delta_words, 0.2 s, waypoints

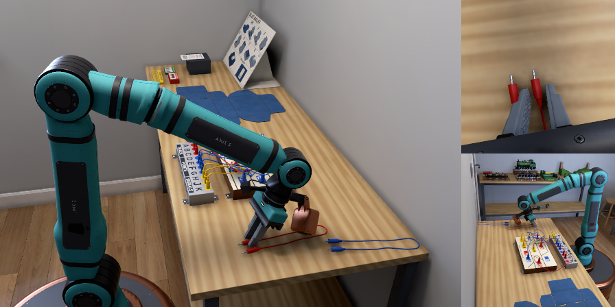R 61 788 894, -42 89 -15, -34 0 94, 22. Camera 1604, 0 51 86, 100 -1 0

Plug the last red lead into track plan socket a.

R right 0 close 22
